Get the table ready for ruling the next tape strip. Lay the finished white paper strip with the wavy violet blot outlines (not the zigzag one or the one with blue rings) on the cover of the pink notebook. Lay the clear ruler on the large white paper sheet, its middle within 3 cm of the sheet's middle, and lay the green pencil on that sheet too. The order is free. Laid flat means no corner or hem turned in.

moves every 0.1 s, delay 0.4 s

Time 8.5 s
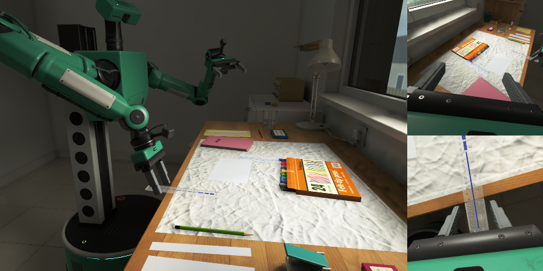C515 R469587429535593492475500403056e376482414 L534511557534537413406515470110e495551673

hold
R499499501500500500497
hold
R499499501500500500497
hold
R500498500500500500497
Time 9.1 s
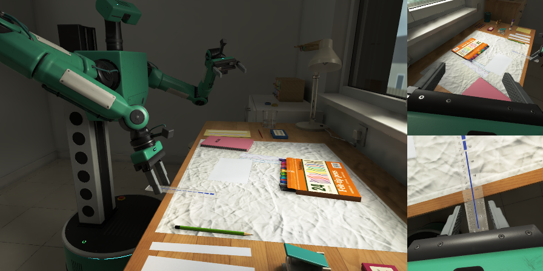C515 R469587429535593491475500403050e376482414 L533511557534537413406515470110e495551673

hold
R499499501500500500497
hold
R499499501500500500497
hold
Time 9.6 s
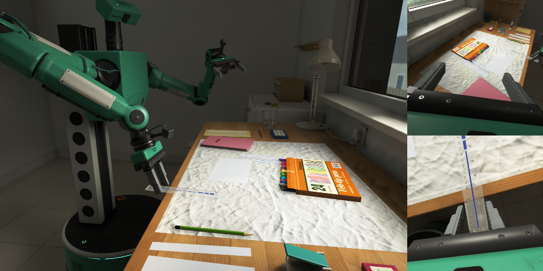C515 R469587429534593491475500403041e376482414 L533511557534537413406515470110e495551673

R500498501
R500493501
R500487501500500499497
R502481503
R504478505
R505480505
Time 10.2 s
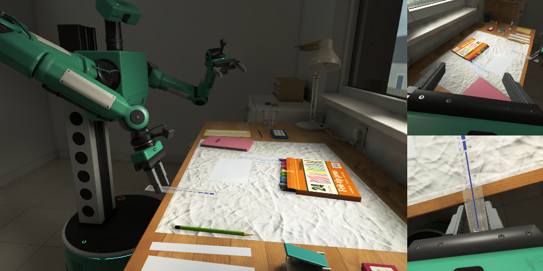C515 R469587429534594492475500403037e376482414 L533511557534537413406515470110e495551673

R504485504
R502492502
hold
hold
hold
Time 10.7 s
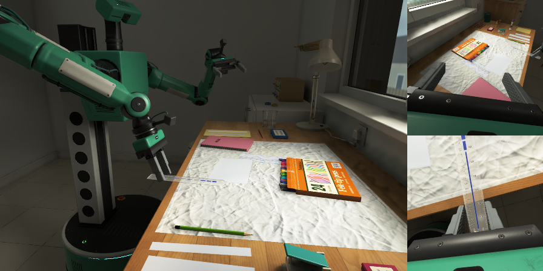C515 R471578430535593491475500403037e374478416 L533511557534537413406515470110e495551673

R503499502499497500500
R508499504499493500500
R513500506500488500500
R518500508500484500500
R520500509500482500500
R521499510500481500500
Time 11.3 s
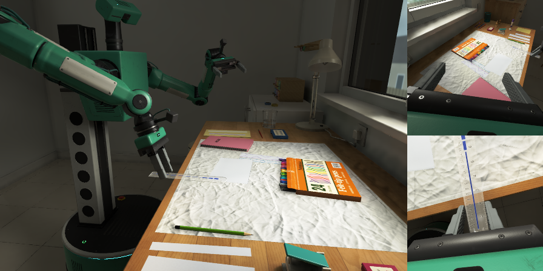C515 R472577430535593492478500402037e374478416 L533511557534537413406515470110e495551673

R522499509500481500500
R522499509500481500500
R521500509500481500500
R521500509500481500500
R522500510500480500500
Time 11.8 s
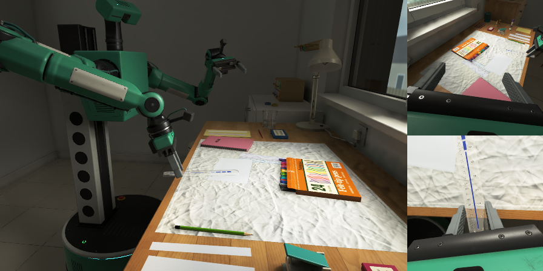C515 R482578434536593503508500400037e379488412 L534511557534537413406515470110e495551673

R521500510500480500500
R521499509500481500500
R521499509500481500500
R521499510500481500500
R521500510500480500500
